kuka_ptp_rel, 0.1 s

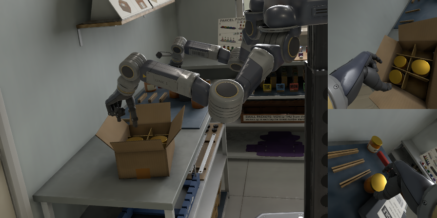R joints 67 54 -55 70 13 -81 54, 497 -593 99, 0 0 -100, 35 -94 0, 47, tips 15 5 125, 15 91 126, 6 43 74, -10 40 66, -21 39 59. L joints 47 73 -67 74 82 -73 -22, 592 222 199, -3 -2 -100, -74 68 1, 51, tips 15 -2 125, 15 -92 126, 6 -44 74, -10 -40 66, -21 -39 60. Torso joints 549. Base. Camera 297 1455 668, 12 -94 -33, -99 -9 -11

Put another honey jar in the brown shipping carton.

R: PTP_REL {A1 -0.06, A2 -0.47, A3 -0.12, A4 -0.38, A5 -0.36, A6 0.65, A7 0.16}
R: GRIP(46.4)
L: GRIP(51.6)
